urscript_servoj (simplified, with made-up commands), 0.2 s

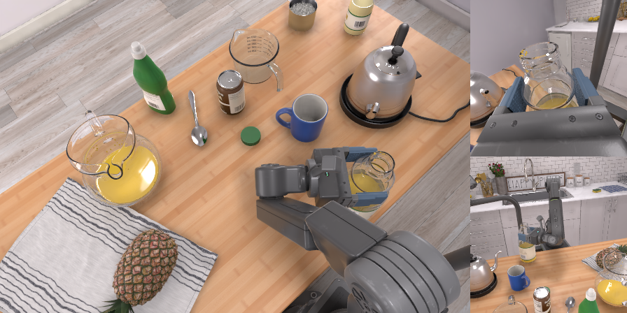R joints 13 10 139 -62 106 -28, 167 -223 174, -71 -71 0, -71 71 0, 74. Camera 146 100 762, 35 -28 -89, -72 -69 -7
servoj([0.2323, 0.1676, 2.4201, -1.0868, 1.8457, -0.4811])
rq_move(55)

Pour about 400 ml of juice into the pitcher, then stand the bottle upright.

rq_move(82)
